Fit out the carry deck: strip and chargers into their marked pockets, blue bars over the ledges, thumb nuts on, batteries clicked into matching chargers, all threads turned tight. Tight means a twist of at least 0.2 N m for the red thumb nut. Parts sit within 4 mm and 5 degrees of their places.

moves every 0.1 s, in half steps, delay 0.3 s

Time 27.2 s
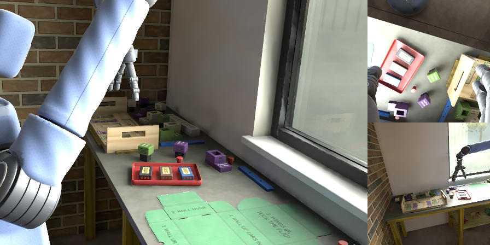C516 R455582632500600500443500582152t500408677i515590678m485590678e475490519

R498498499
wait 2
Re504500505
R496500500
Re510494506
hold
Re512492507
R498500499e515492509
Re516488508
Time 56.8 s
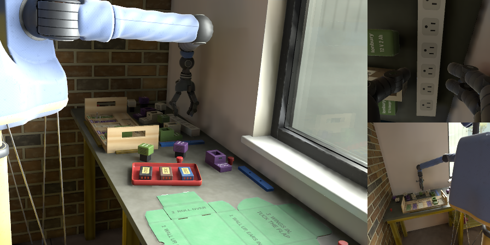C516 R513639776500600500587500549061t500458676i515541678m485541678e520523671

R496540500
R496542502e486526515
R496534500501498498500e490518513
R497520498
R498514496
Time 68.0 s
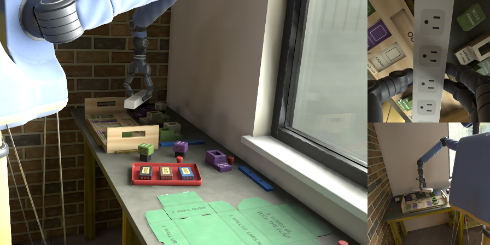C516 R456615751500600500599500484044t500466676i515532678m485532678e507470674

R489506495500464500500
R489532495500464500500
R489562495501466498500
R492582498503476499500
R496586500502488501500e498560527
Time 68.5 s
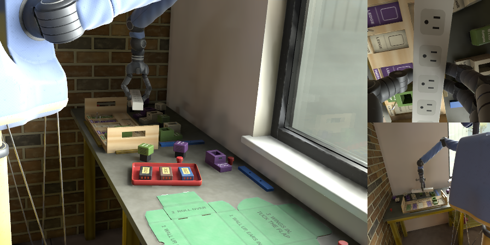C516 R454616750500600500598500520044t500466676i515532678m485532678e507471675

R498572496500496500500
R497546498
R497518498
R497502498
hold
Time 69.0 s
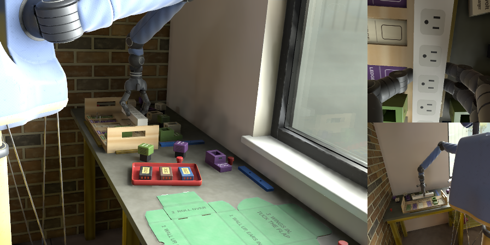C516 R453636750500600500592500538044t500466676i515532678m485532678e505484682

hold
R497510498503498502500
R495522497
R496520495
R496514500503500499500
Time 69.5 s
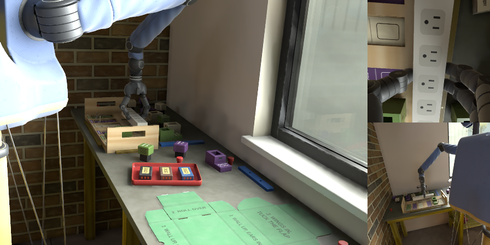C516 R453641750501600500592499538044t500466676i515532678m485532678e505486683

R496512500
R497510498
R498508499
R498508499
hold
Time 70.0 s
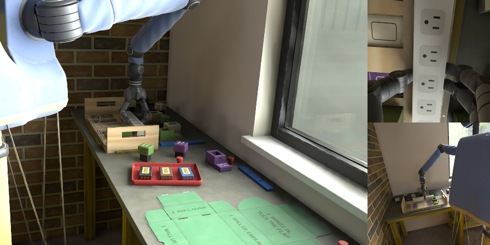C516 R452646749500600502592499539044t500466676i515532678m485532678e506491683

hold
R497500498t500522493i500482494m500483495
Rt500508499i500494499m500494499
Rt500499500i500501500m500501500
Rt500498500i500502500m500502500
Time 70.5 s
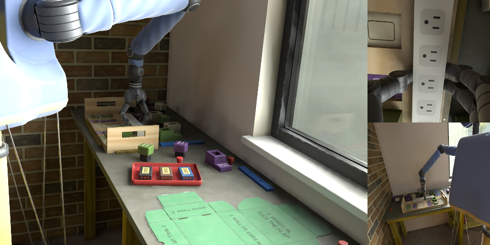C516 R452649749500600502592499539044t500466676i515532678m485532678e506492684

Rt500497500i500503500m500503500
Rt500496500i500504500m500504500
Rt500494500i500506500m500506500
Rt500496500
Ri500503500
hold
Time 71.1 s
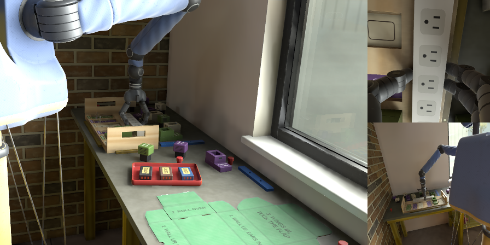C516 R452649749500600502592499539051t500462676i515536678m485536678e506493684

R497494501
R497482501
R498468499
R498464499
R497468501
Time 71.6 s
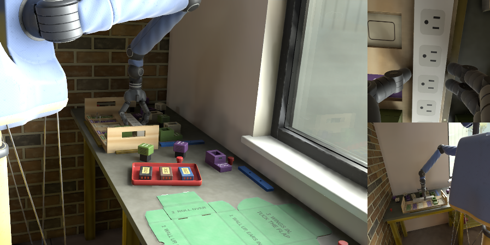C516 R452649749500600502592499539059t500459676i515540678m485540678e506492684

R496482500
hold
hold
hold
R498484508500504500500t500504500i500496500m500496500
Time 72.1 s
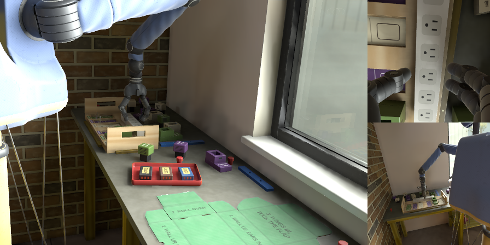C516 R452642749500600503592499539059t500459676i515540678m485540678e507488682

R500472519500510500500t500512500i500488500m500488500
R501476540498522499500i500488500
R501486559497532501500t500512500i500488500m500488500e480512525
R504492570500536500500t500503499i500497499m500498499e478520529
R506494571500536500500t500512497i500490498m500491498e478522529
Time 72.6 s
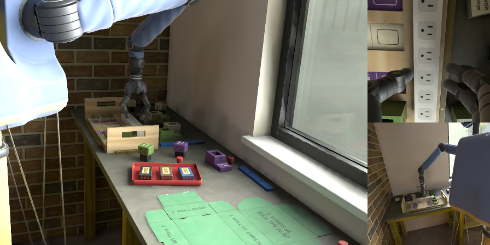C516 R453639752500600502594499534046t500465676i515534678m485534678e507486682

R502494569500536500500t500501500i500498500m500499500
R504492570501538498500t500511497i500491498m500491498
R504494570501538498500t500497502i500501501m500500501
R504496570500536500500t500504499i500496499m500497499
R502494569500536500500t500495502i500503501m500502501
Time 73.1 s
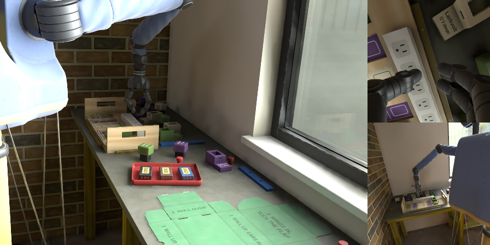C516 R454637772500600501600500500025t500477675i515523677m485524677e500490690

R504494570501538498500m500502501
R504496570501538498500i500503501
R504494570501536498500m500501501
R504494568500536500500
R502494569501536498500
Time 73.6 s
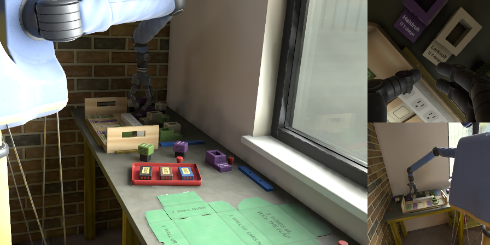C516 R456636792500600500593500464025t500476676i515523677m485523677e491498699

R504494568501536498500
R502494562501534498500
R503494549501526498500
R502496532501520498500
R499498513501530498500
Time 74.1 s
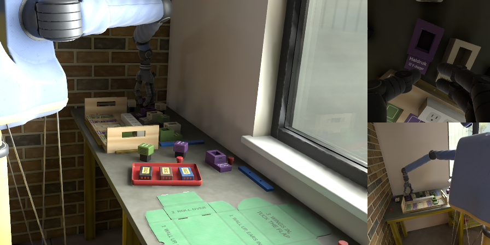C516 R458635811500600500575500434026t500475676i515524678m485524678e478507709

R498496503501548498500
R498498499500568500500
R497498498500582500500
R497498498498588499500
R498498499498590499500
